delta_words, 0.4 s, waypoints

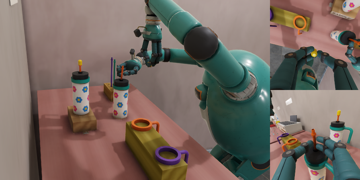R -39 312 1069, -39 11 -91, -92 2 40, 6, tips 0 -13 145, 12 11 147, -12 10 146. L 70 221 930, -1 100 0, -57 0 82, 5, tips 0 12 146, 12 -10 146, -12 -10 146. Base. Camera 527, 2 34 94, 100 -5 0

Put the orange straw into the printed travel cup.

R up 1 tipaway 0 open 13t500494500i500506500m500508500 L close 5t500493497i500510496m500504499 B500500500
